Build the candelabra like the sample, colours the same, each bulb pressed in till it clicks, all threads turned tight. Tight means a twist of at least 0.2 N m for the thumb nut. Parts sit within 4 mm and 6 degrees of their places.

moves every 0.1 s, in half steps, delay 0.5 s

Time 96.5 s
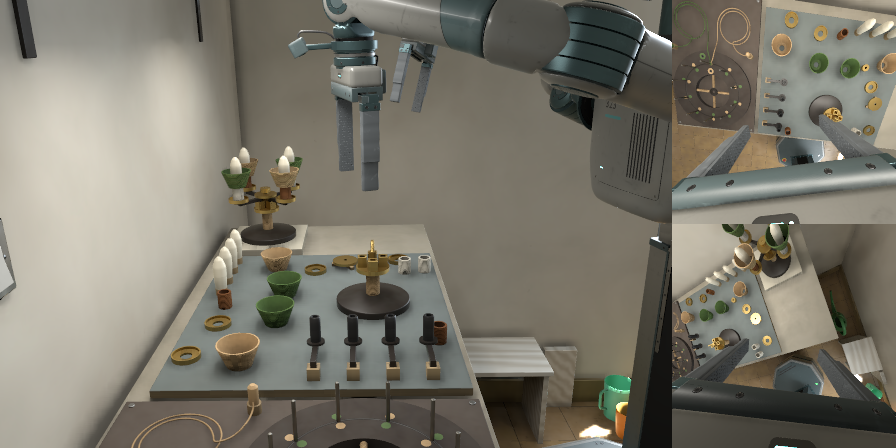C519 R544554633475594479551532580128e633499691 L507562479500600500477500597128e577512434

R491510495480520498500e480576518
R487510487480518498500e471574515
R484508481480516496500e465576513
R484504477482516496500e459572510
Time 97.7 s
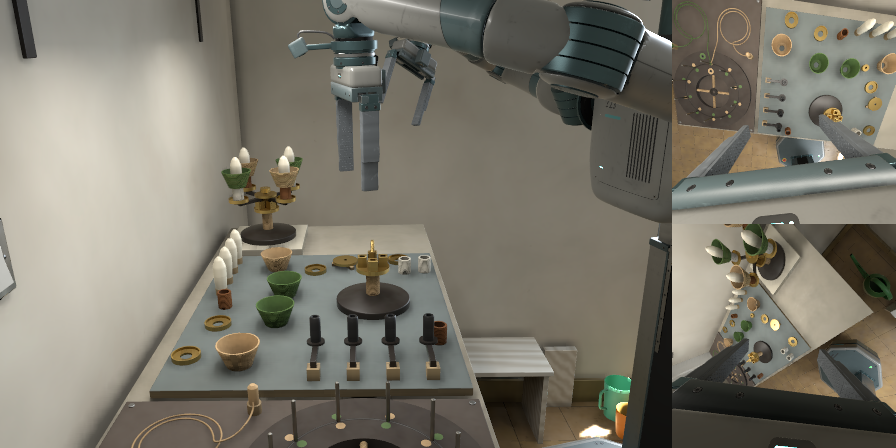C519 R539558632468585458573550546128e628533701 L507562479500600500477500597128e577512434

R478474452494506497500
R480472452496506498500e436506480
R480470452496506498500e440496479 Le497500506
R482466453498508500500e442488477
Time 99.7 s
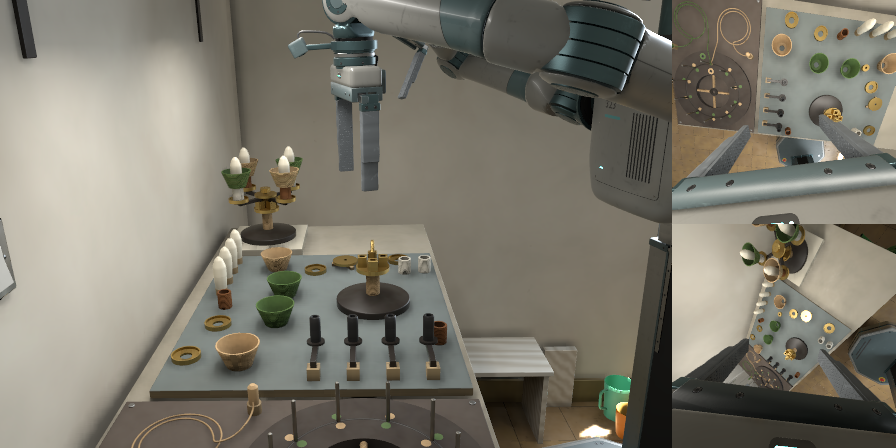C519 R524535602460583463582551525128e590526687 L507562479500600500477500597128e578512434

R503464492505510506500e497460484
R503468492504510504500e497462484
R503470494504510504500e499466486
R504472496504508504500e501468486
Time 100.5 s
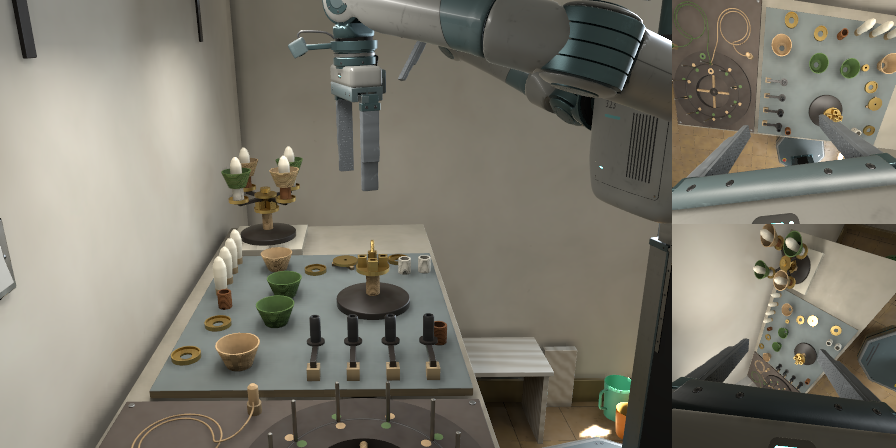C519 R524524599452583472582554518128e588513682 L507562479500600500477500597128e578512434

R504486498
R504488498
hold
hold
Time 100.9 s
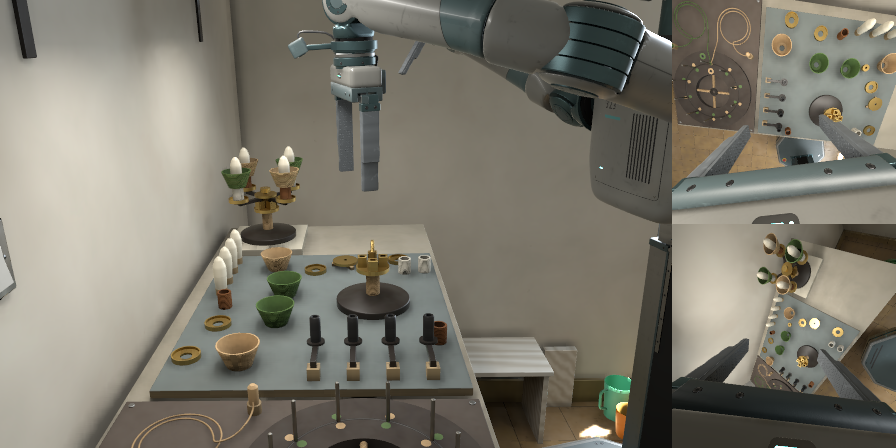C519 R524520598449582476582555516128e589508680 L507562479500600500477500597128e578512434

R504496498
hold
hold
hold
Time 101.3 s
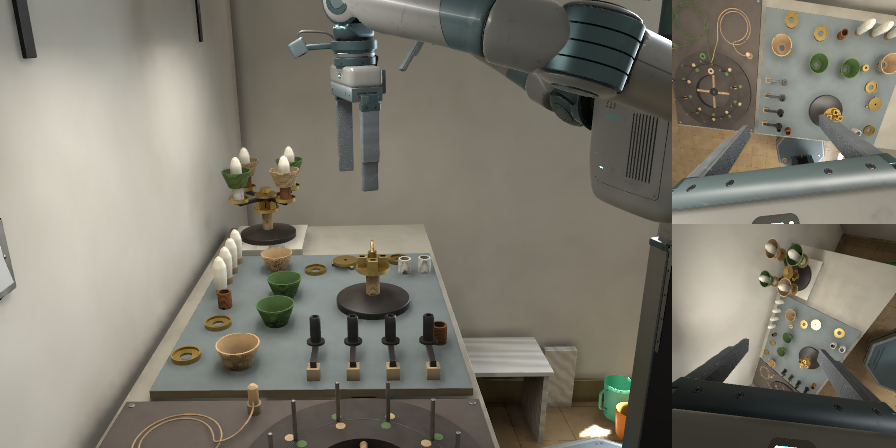C519 R524518598447582478581556514128e589506680 L507562479500600500477500597128e578512434

hold
R506496495
R508496495
hold
hold
R504498498500502500500
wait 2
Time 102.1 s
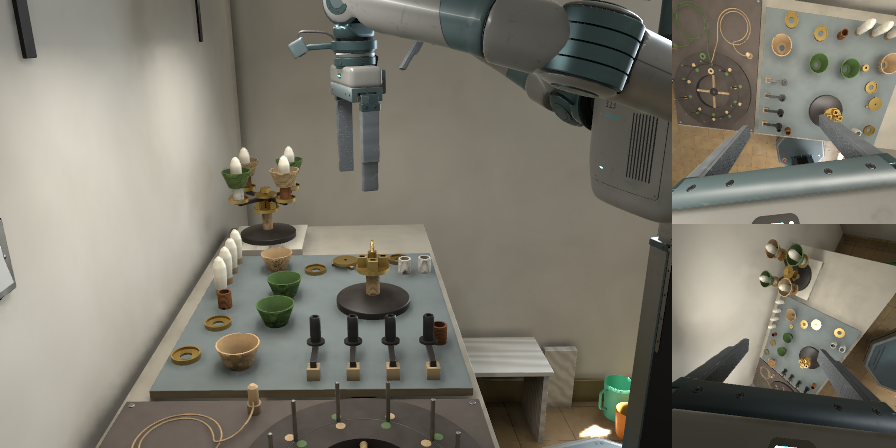C519 R524518598447582478581556514128e589506679 L507562479500600500477500597128e578512434

hold
B504499499
B513498495
R500498498 B526496490
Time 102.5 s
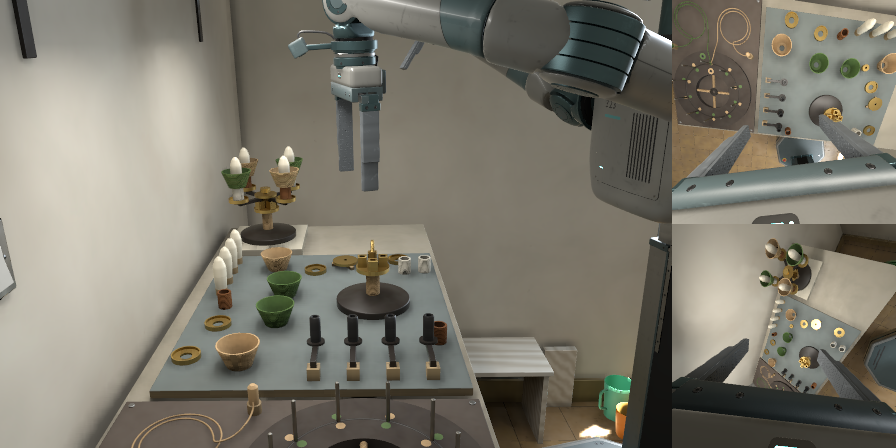C519 R525518598447582478581556514128e589505679 L507562479500600500477500597128e578512434

B536494487
B542493485
B543493484
B540494485
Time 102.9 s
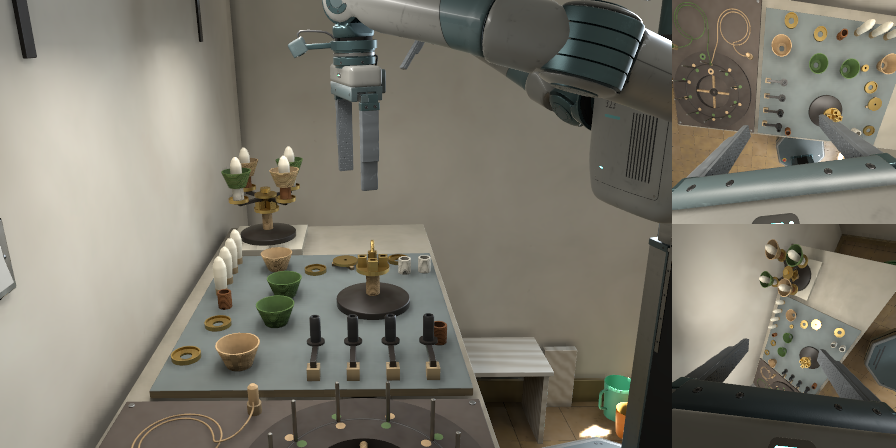C519 R524517598447582479581557513128e588505680 L505561480500600500478500597128e575512435

B531495489
B519497493
hold
hold
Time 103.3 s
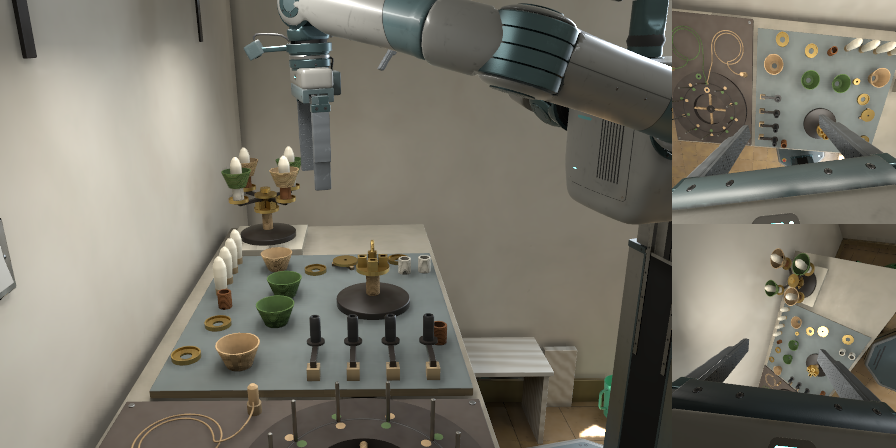C519 R509518603447582481582556510128e579505681 L487562485501600500481500598128e559512438

hold
hold
hold
hold
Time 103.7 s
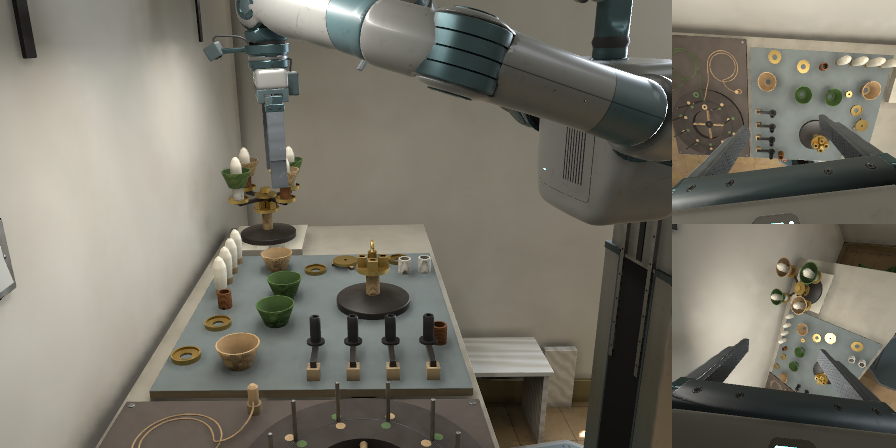C519 R500518607446582482582556508128e571505684 L473562490501600500484500599128e542512440

hold
hold
hold
hold
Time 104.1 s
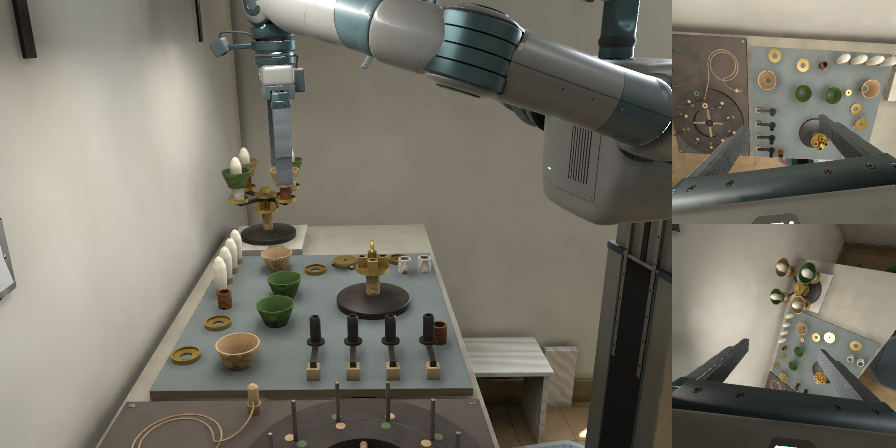C519 R502517607445582482582556508128e571505684 L475561490500600500484500599128e542512440

hold
hold
R506508497502492498460 L509512493500490500460
R512518497503484494460 L519526486500480502460
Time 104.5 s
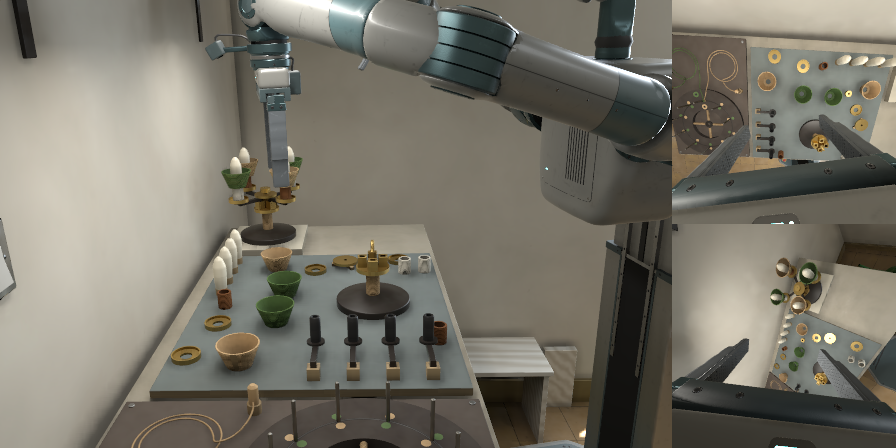C519 R501518607446582482582556508128e571505684 L474562490500600500484500599128e542512440

R516532497505472490460 L528546477500468502460
R520542496507464487481 L536560473500458502460
R520552498507456485500 L537570469500452502467
R522554500509454483500 L539572466500448502500
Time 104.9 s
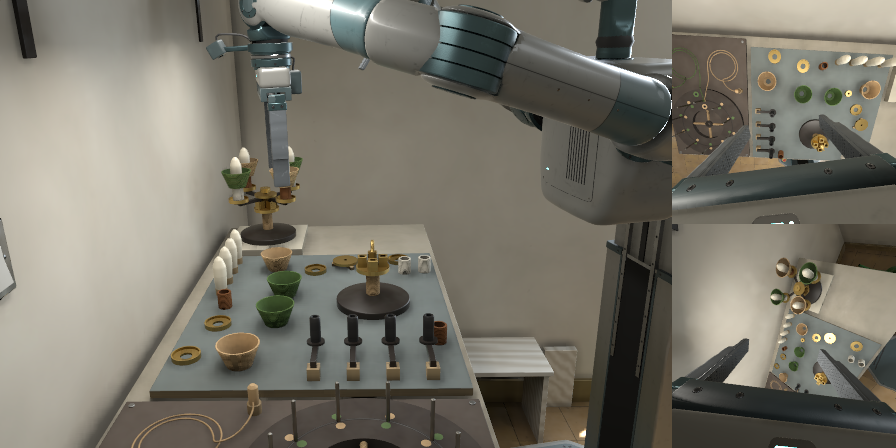C519 R501518607446582482582556509119e571505684 L475562490500600500483500599113e542512440

R522556500511454483500 L541574466500448502500
R524554500511454485500 L541574468500446502500
R524556500513454485500 L543574468500446500500
R524556502513454487500e490514499 L541574466498446500500
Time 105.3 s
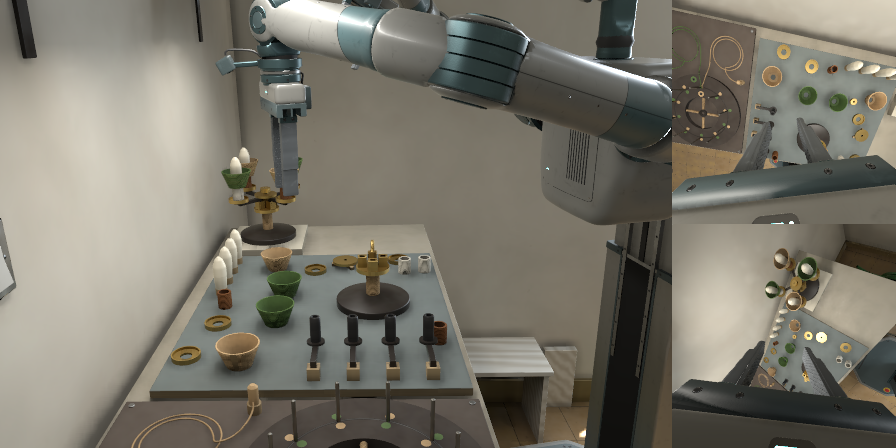C519 R503524607455586476583550525070e571509685 L479570486499600499464500593040e544516432

R522556504515452487500 L541576466498448500500
R522556504515452489500 L541574468498448502500e519526462
R521554506515454489500 L541574466498448502500
R521554506517454490500 L543574468500448502500
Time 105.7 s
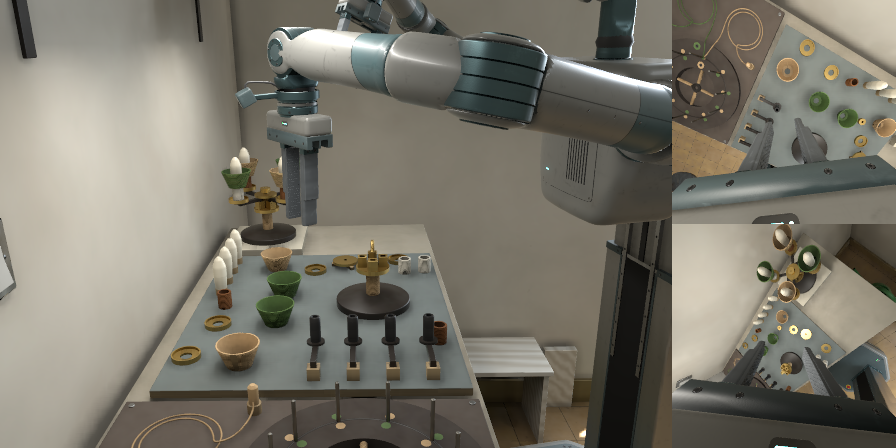C519 R506533607469591472578541548070e570514686 L485582481498600499439500579040e548521423

R521554506517454490500 L543576466500446500500
R521554506517454492500 L541578466498446500500
R521556506520454494500 L541584466498446500500
R519556506520454494500 L541590468498448500500
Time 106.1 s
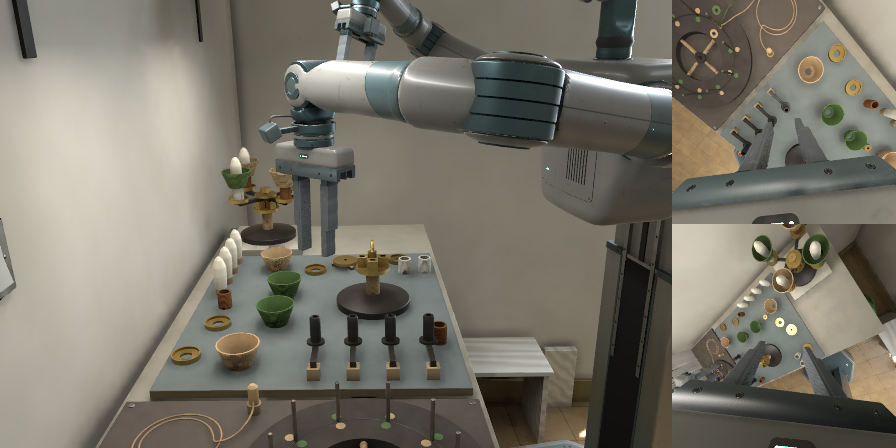C519 R509541608481594472567533567070e569515686 L490593477498600497421500561040e550524418

R519556508520454496500 L540598470498450500500
R519556508520452496500e481504490 L538602473498456500500
R517558509520452498500 L526590480498468500500
R517560509520454500500 L519572486500480500500
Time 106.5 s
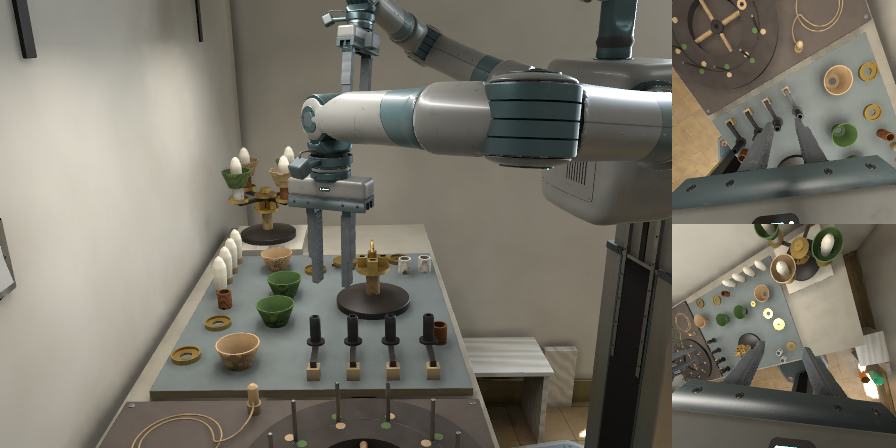C519 R512550609492597478549523584070e566517685 L496605472499600496407500536040e553529412

R515562509518456500500 L509544493
R515562509516460501500
R511554507512468501500
R508544503508478501500
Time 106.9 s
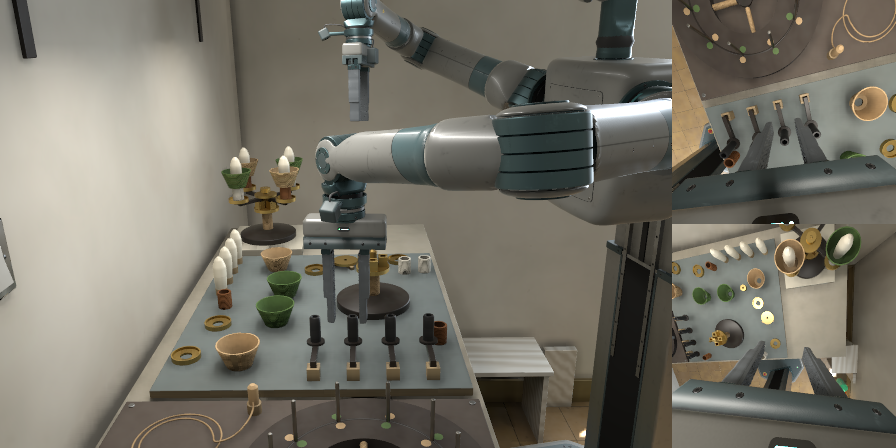C519 R514559611499599487526513596070e563519684 L502621468500600494401500510040e556537407

R506528501504488502500
hold
hold
hold
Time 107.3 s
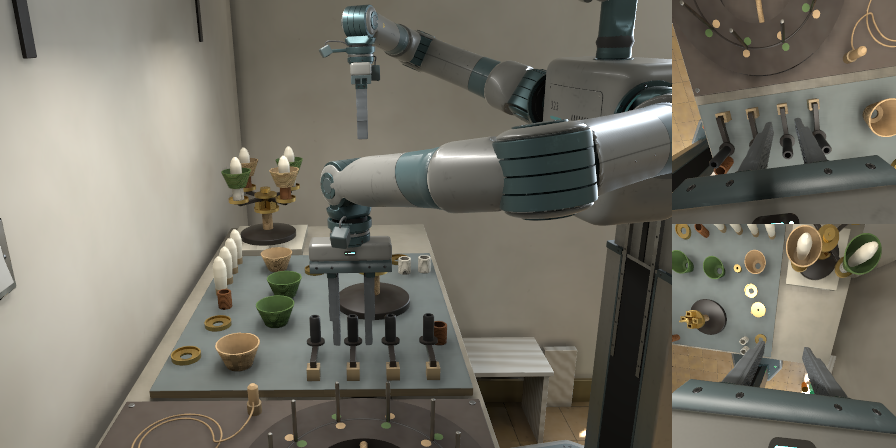C519 R516570612501600498501502600070e561522683 L503628466500600494400500504040e557542406

hold
hold
hold
R502498500 L504498500
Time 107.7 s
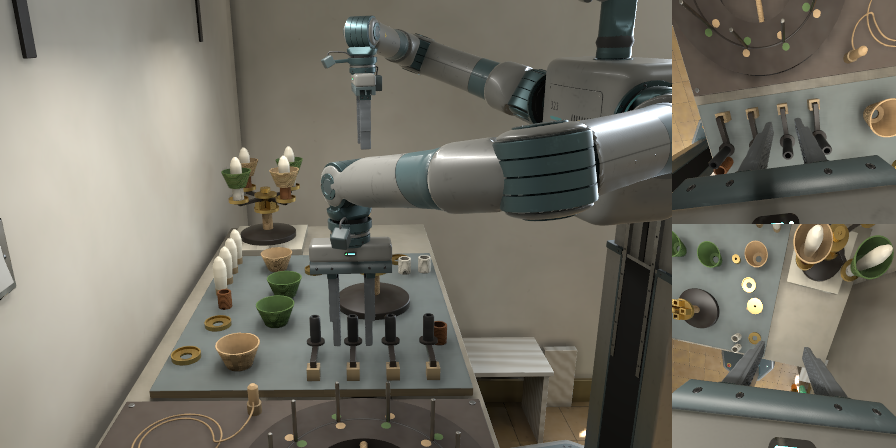C519 R516574613500600500495500600070e561523684 L503628466500600494400500504040e557542406

L506496499
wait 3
R502498498 L502498498
hold
hold
L500512500e495504507
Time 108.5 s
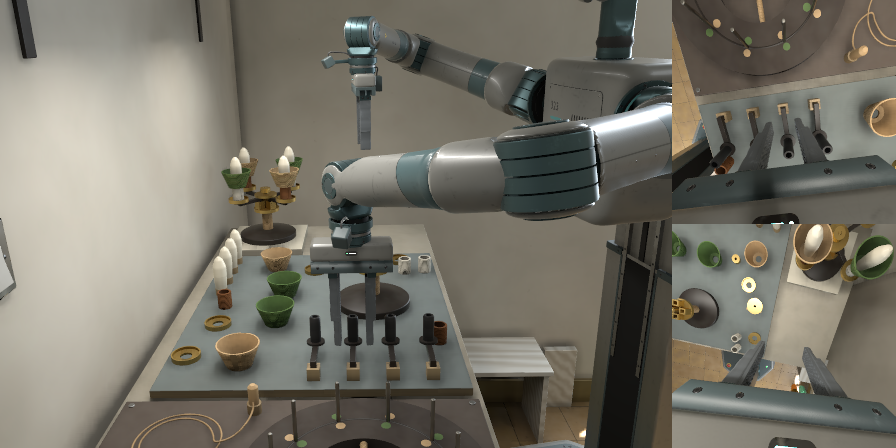C519 R516574613500600499495501600070e561523684 L504628466500600494400500504040e557542406

L498526500500502502500e493508509
Re498492496 L498538500
L498542500
L500536500
L502528500
L502516500
R502498500 L502506500
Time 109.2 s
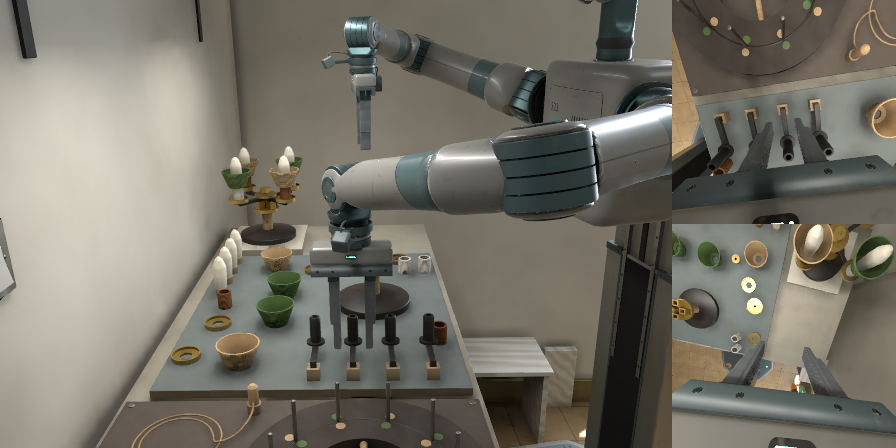C519 R516574613500600499496501600070e561523684 L503630466500600494400500505040e556542406

hold
L502500498500500500460
hold
hold
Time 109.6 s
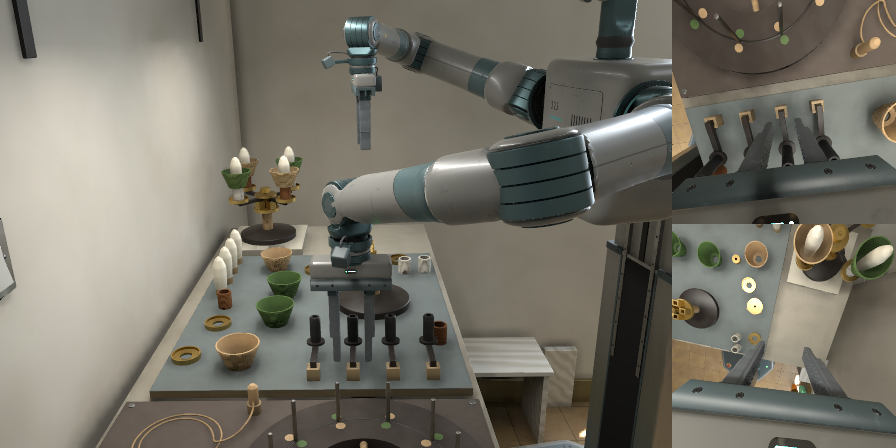C519 R516574613500600499495501600070e561522684 L503636466500600494400500505040e556544407

L502498500
L502496500
L502482500
L502464500
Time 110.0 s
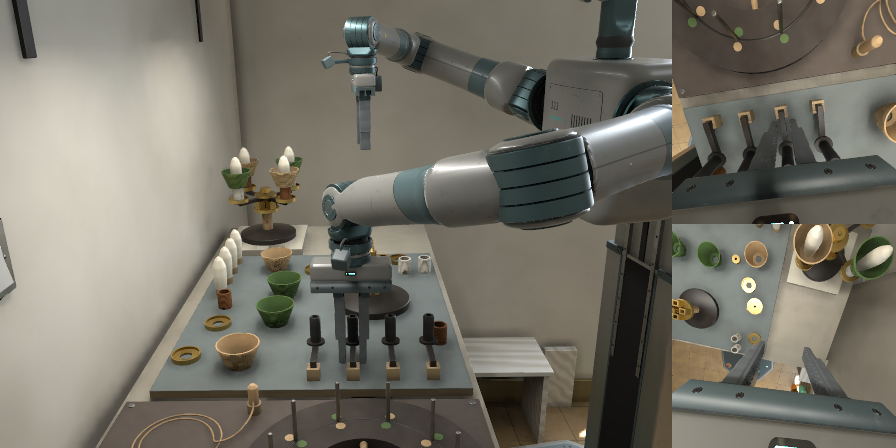C519 R516574613500600499495501600070e561522684 L503637467500600494400500505010e556545407

L502450500
L503442506
L509438529
L513436557
L520434589502500500500
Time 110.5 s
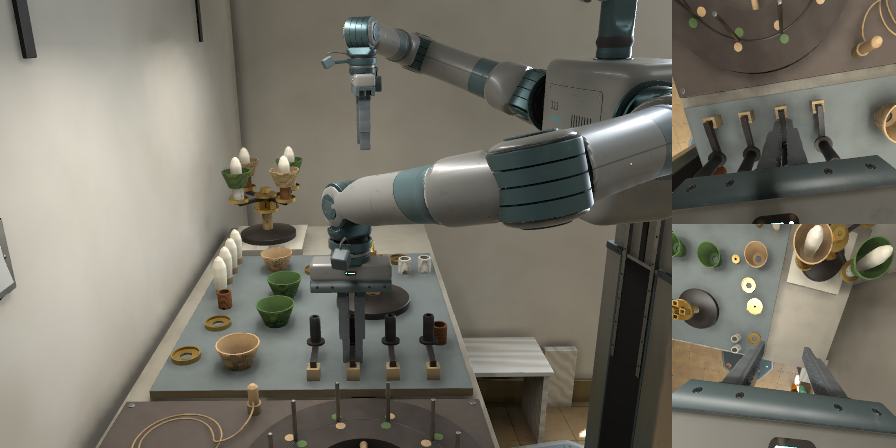C519 R516574613500600499496501600070e561522684 L503635467500600494400500505009e556544407

L522432608
L525432620504500500500
L525432624
L525432624
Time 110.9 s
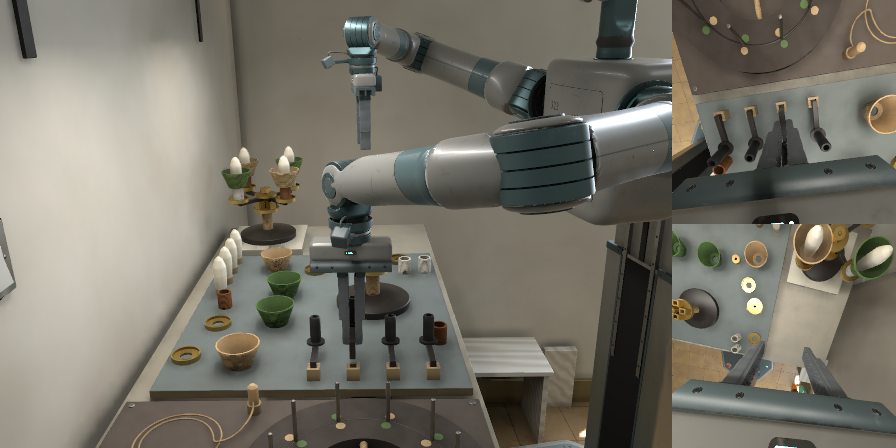C519 R516574613500600500495500600070e561522684 L503627469499600494400500505009e556540407

L527434624504500500500
L527434624
L527434624504500500500e460460594
L527434624e463458600
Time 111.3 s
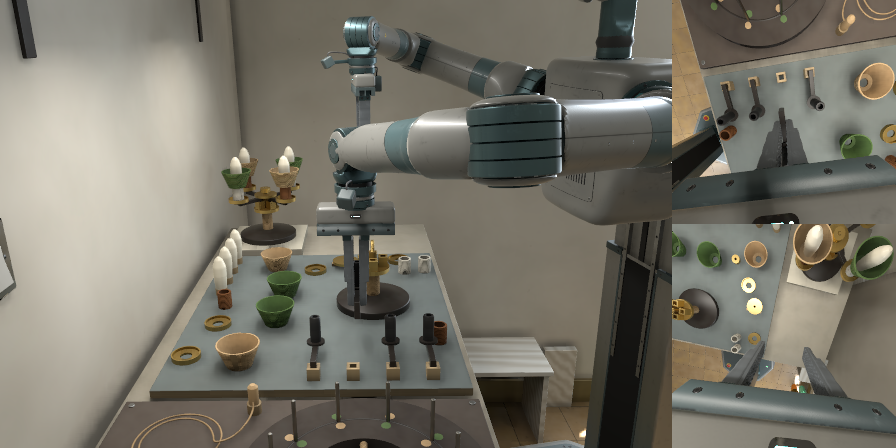C519 R516574613500600500496501600070e561522684 L507615488499600495400499505009e548534418

L525434626504500500500e467458601
L525438626e471464603
L527448622504500500500e475470601
L524470608
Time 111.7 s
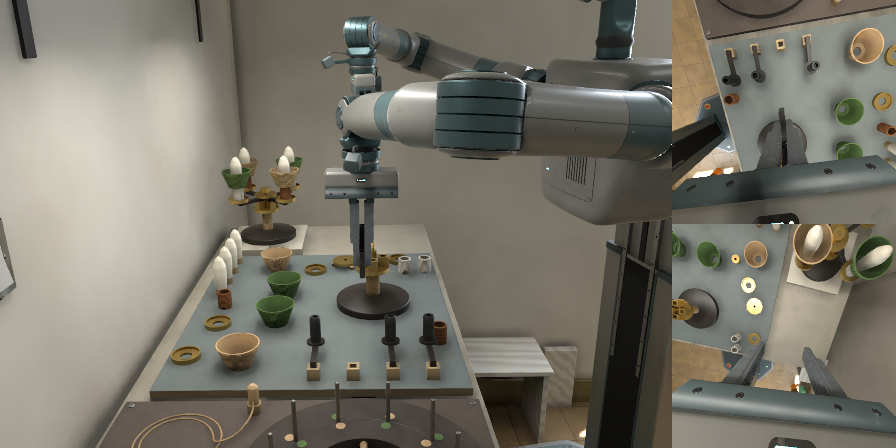C519 R516574613500600500496500600070e561522684 L510605508499600497400500505009e541528431

L520498587
L513530557
L509554529
L505558510502500500500
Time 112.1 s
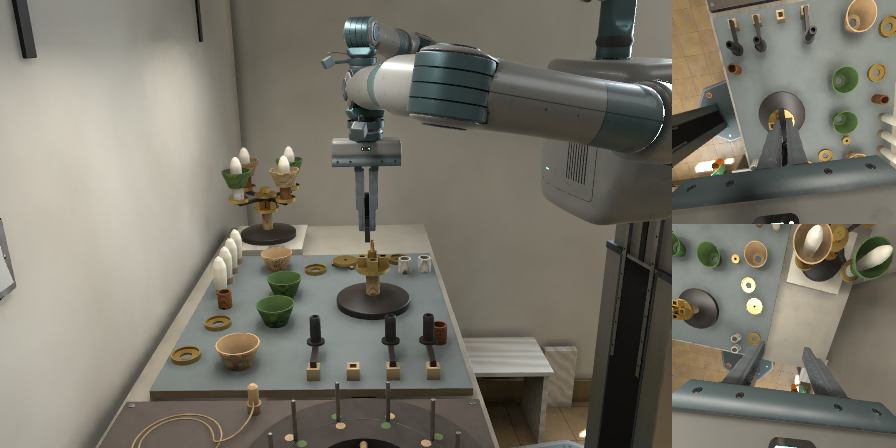C519 R516574613500600500495500600070e561522684 L513597525500600498400500505009e538523443

L504546500
L504526500
L504512500
hold
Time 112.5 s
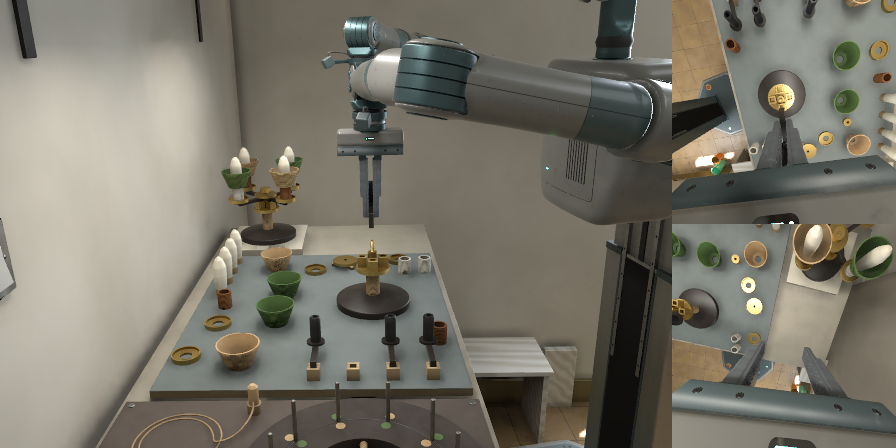C519 R516574613500600499496501600070e561522684 L516597539500600498400500505009e534521456

hold
hold
hold
hold
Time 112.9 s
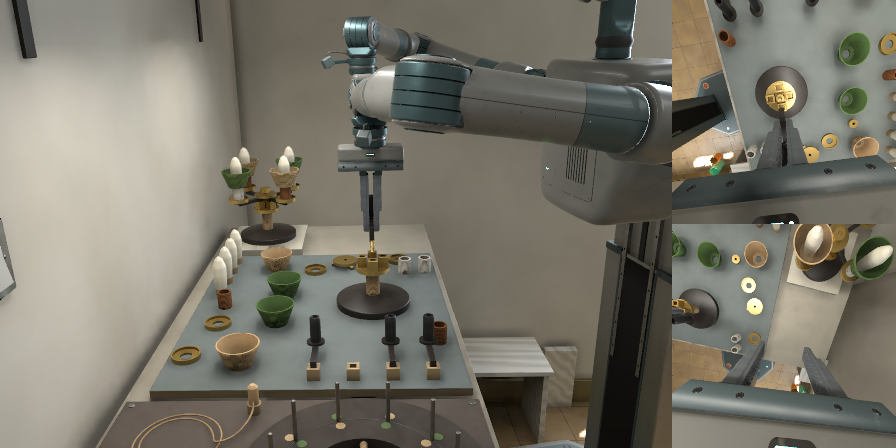C519 R516574613500600500495501600070e561522684 L516604539500600499400500505009e533526457

hold
L502496496
hold
hold
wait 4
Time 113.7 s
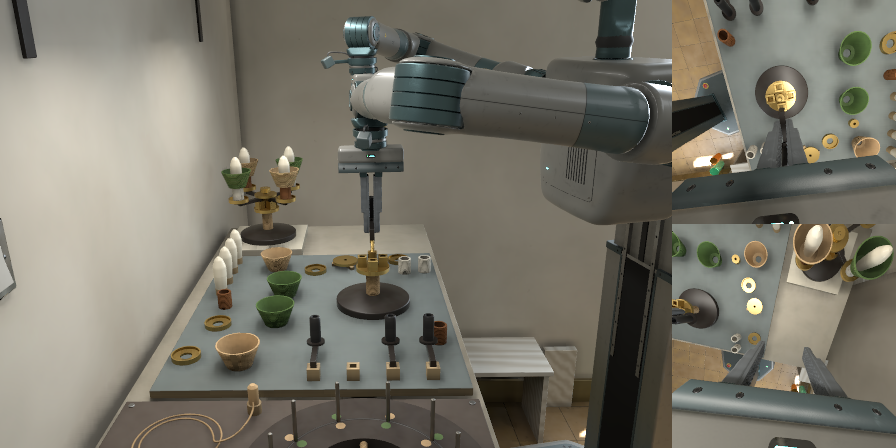C519 R516574613500600499495501600070e561522684 L516605539500600499400500505009e533527457

hold
L504508500
L504518500
L504524500502500500500
L504522498
L504518498
L504514498
L502510498
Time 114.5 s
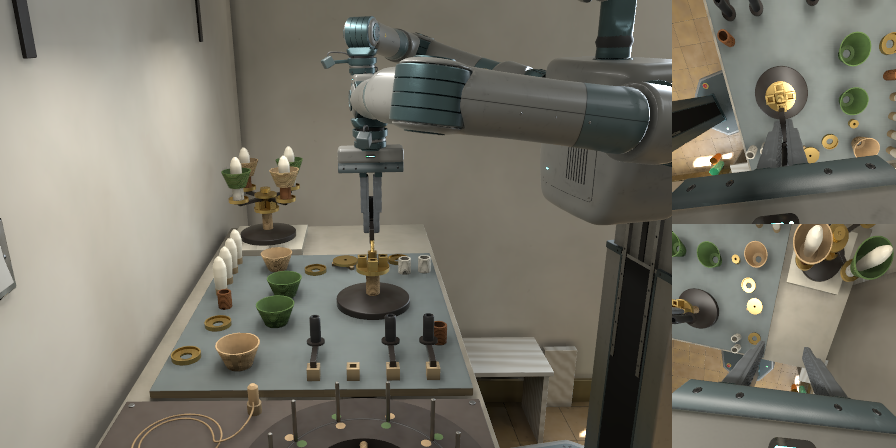C519 R516574613500600499495501600070e561522684 L516605539500600499400500505009e533527457

L502508498
hold
hold
hold
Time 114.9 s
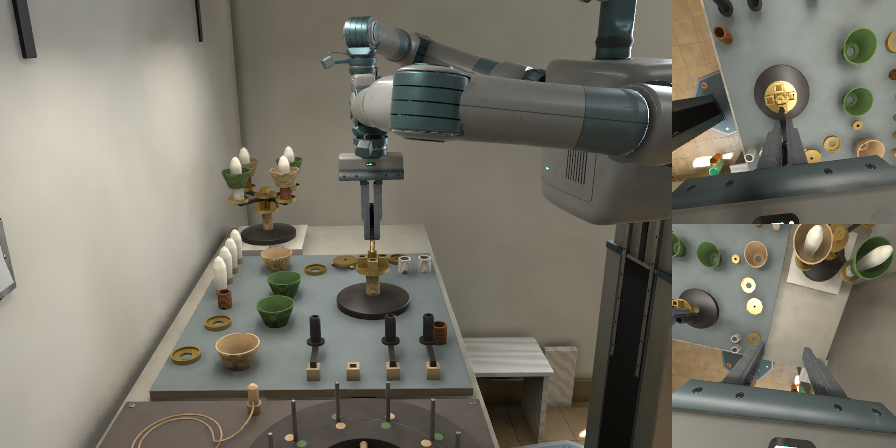C519 R516574613500600499496501600070e561522684 L516609539500600500400500505009e533529457

hold
L504510500
L504522498
L504526498
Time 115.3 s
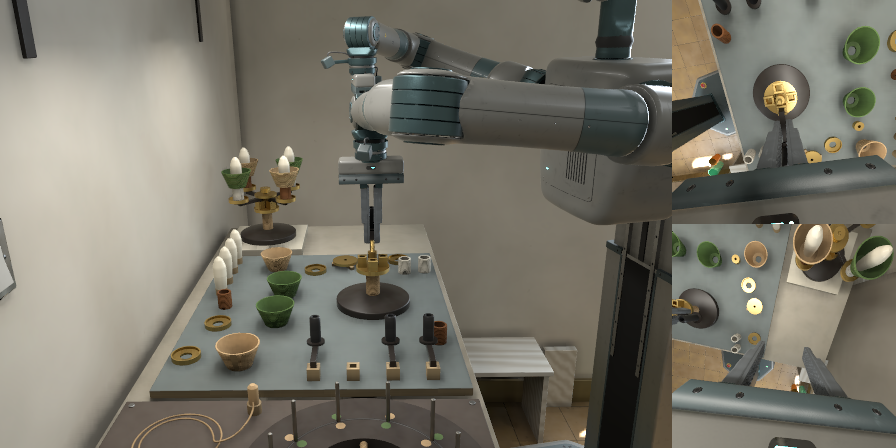C519 R516574613500600499495501600070e561522684 L516610539500600500400500505009e532530457

L504524498500500500517
hold
hold
hold
L502496498
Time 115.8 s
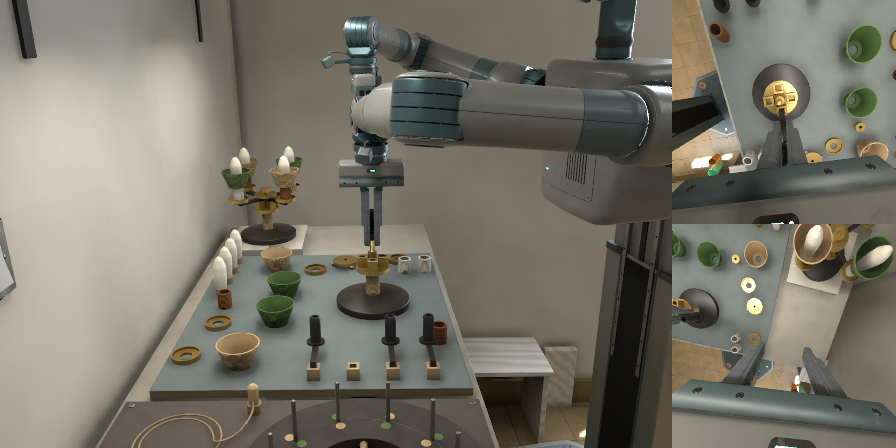C519 R516574613500600499495501600070e561522684 L516613539500600500400500505009e532531457

L502476498
L501450494
L502422476
L504410451498500500514e520440456
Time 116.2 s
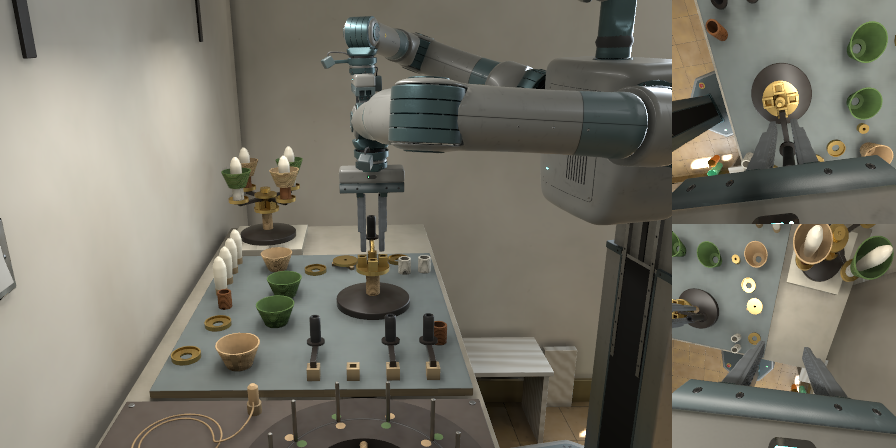C519 R516574613500600499495501600070e561522684 L516615539500600500400500505026e532533457

L506424415
L508450385
L510482365498500500500
L509502357496498500500
L509514355
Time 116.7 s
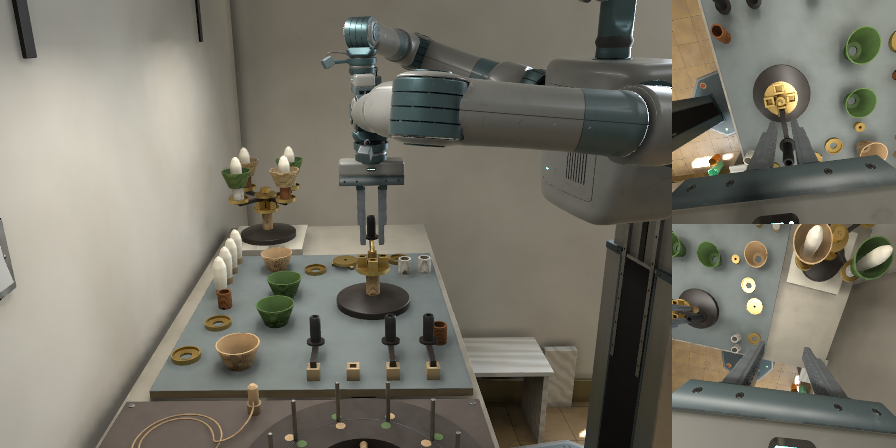C519 R516574613500600499496501600070e561522684 L516610538500600500400500505026e533530456

L509520357
L509520355496500498500e560516388
L509522355e565516394
L509526355494500501500e567516400
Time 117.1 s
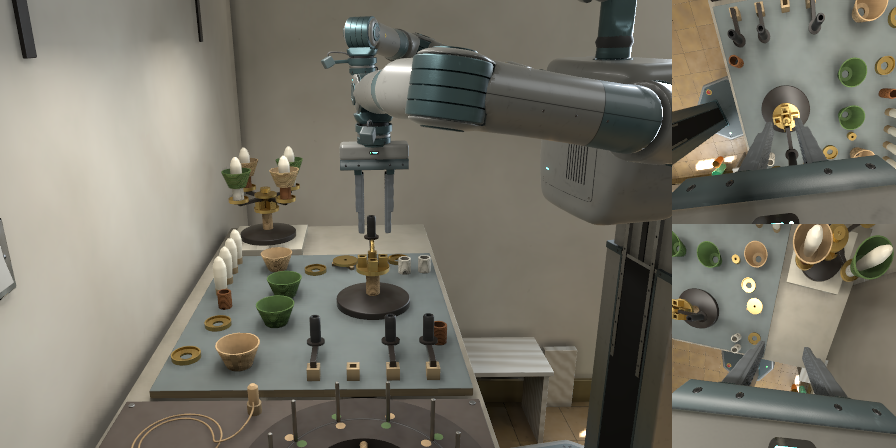C519 R516574613500600499495501600070e561522684 L517600523500600499400500505040e538524442

L511534358e570526403
L510552369e565536416
L508572383496500500500
L508592409
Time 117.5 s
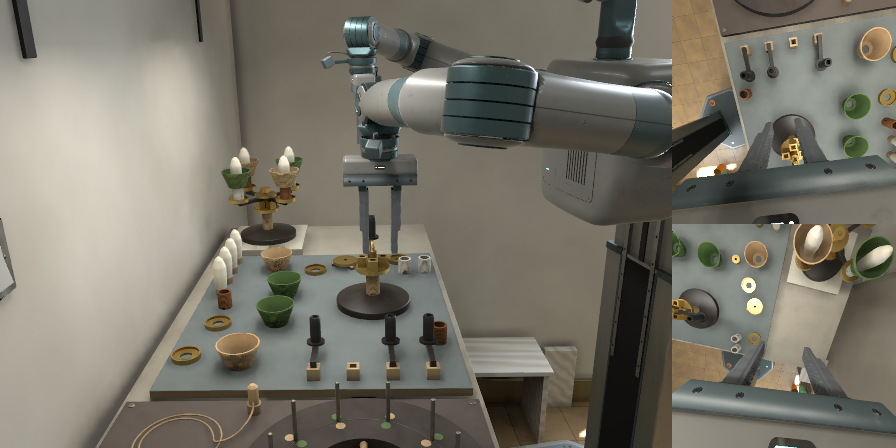C519 R516574613500600499496501600070e561522684 L518603501500600498400500504040e546526423

L506600435
L505588461
L502566480
L503540492
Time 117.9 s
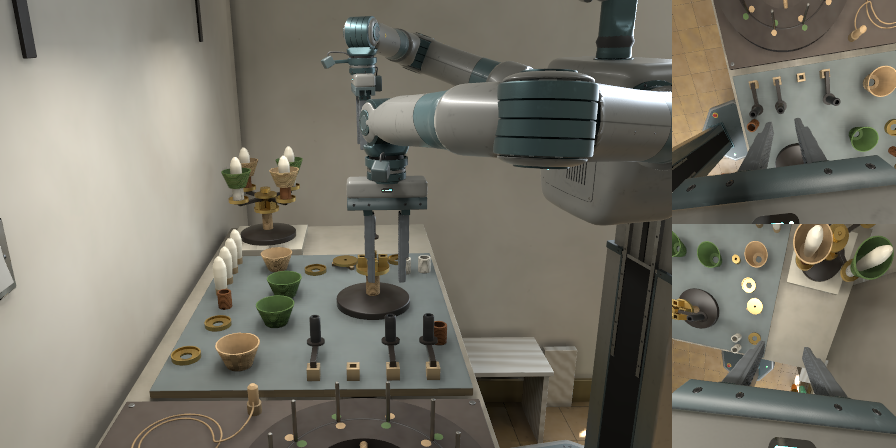C519 R516574613500600499495501600070e561522684 L519608479499600496400500504040e558529407

hold
hold
L502500500
hold
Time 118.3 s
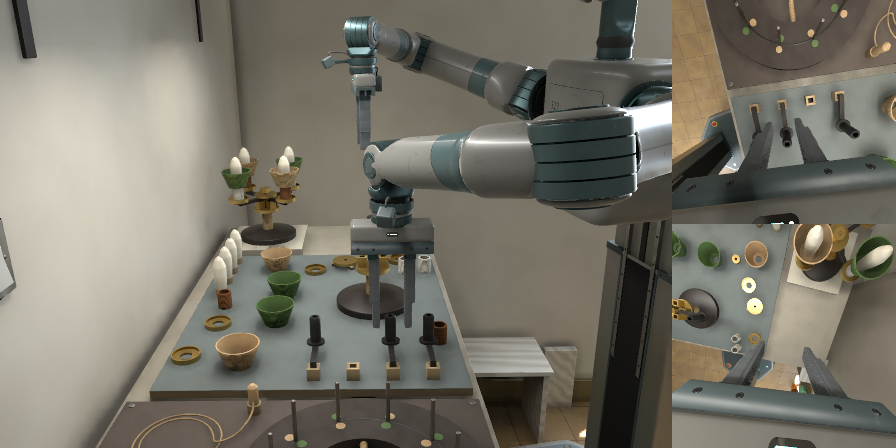C519 R516574613500600499496501600070e561522684 L519623467500600494400500504040e563538399

hold
hold
hold
L500498502
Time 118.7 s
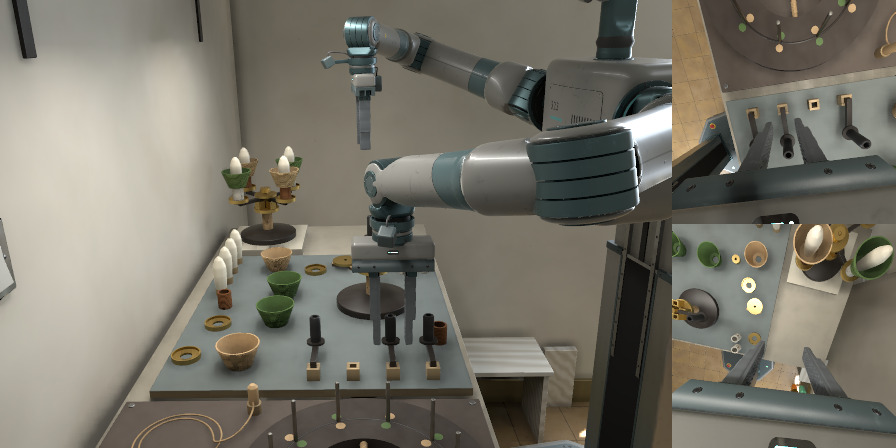C519 R516574613500600499495501600070e561522684 L520628466500600494400500504040e564541399

hold
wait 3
L502512498
L502526498500502500500
L502538498
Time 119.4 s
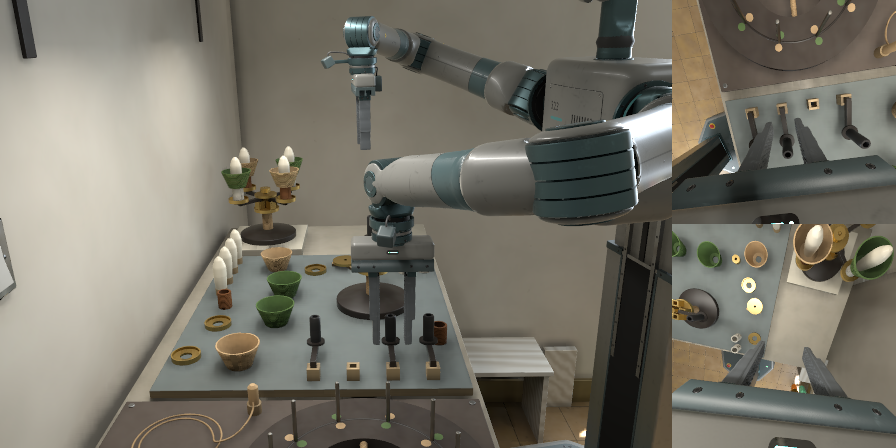C519 R516574613500600499495501600070e561522684 L519628466499600494400500504040e563541399

L504542500
L504536500e493518507
L502526500e493512507
L502516500e494504505
L502508500500500500500
